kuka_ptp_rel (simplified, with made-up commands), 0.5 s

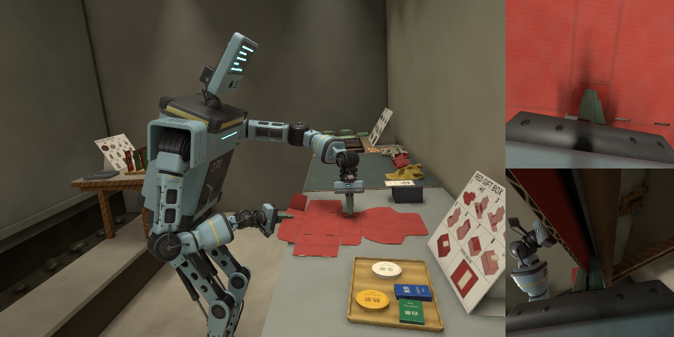R joints 14 23 -45 120 -19 -20 127, 377 3 18, 74 63 -21, -27 -1 -96, 3. L joints 106 14 -102 60 -81 63 -52, 614 65 25, 2 -24 -97, -100 7 -4, 0. Torso joints 421. Base. Camera 683 -1320 546, -31 93 -22, 95 29 -11

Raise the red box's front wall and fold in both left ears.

R: PTP_REL {A1 24.27, A2 0.45, A3 -1.07, A4 5.27, A5 45.09, A6 -43.75, A7 9.19}
R: GRIP(0.3)
L: PTP_REL {A1 8.86, A2 -2.74, A3 -2.82, A4 1.26, A5 -0.77, A6 13.08, A7 10.85}
L: GRIP(40.0)
